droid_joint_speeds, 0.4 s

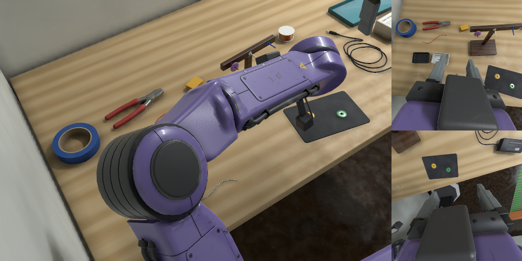R joints 126 49 83 81 51 148 155, 509 -292 263, 0 0 -100, 0 -100 0, 94. L joints 141 13 64 104 -65 -88 110, 531 17 200, 70 16 -70, 5 -98 -18, 52. Torso joints 594. Camera 21 323 758, 62 -23 -76, -42 -90 -7

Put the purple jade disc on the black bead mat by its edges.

[0.00, 0.00, 0.00, 0.00, 0.00, 0.00, 0.00, 0.00, -0.61, 0.09, 0.47, 0.04, -0.44, -0.66, 0.40, 0.55, -0.001]
